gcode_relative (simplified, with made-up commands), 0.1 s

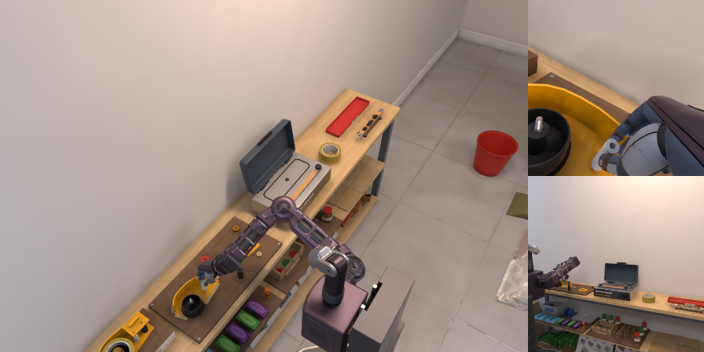R 531 90 859, 4 26 -96, 99 -11 2, 3, tips 14 29 104, 14 51 105, 5 38 53, -8 35 47, -18 35 43. Base. Camera -229 707 2390, 41 -56 -72, -82 -57 -3

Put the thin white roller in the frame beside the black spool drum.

G91 G1 X0.0 Y0.0 Z-2.8 A0.0 B0.0 C0.0 S0.0
